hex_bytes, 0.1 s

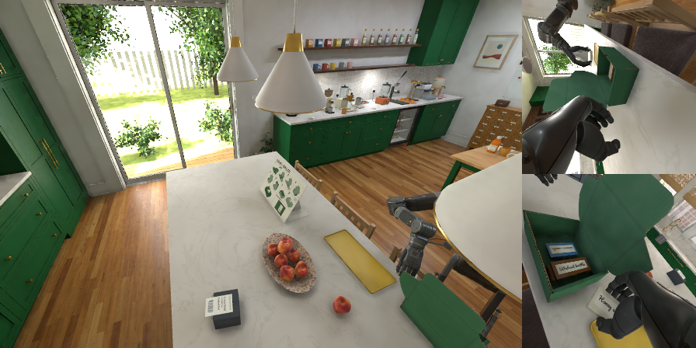R 669 930 614, 0 100 1, -61 0 -79, 43, tips 15 18 124, 21 76 126, 4 75 125, -13 74 122, -28 71 109. L 815 919 220, -67 69 -27, 37 0 -93, 31, tips 15 -24 125, 21 -70 126, 4 -70 125, -13 -70 122, -27 -72 109. Base. Camera 1042, -1 53 85, 100 1 0

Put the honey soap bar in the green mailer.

89987380B7F5817724B4C800800800800800800800800800800800800800800800800800800800800800AD7800800800800800800800800800800800800800800800800800800
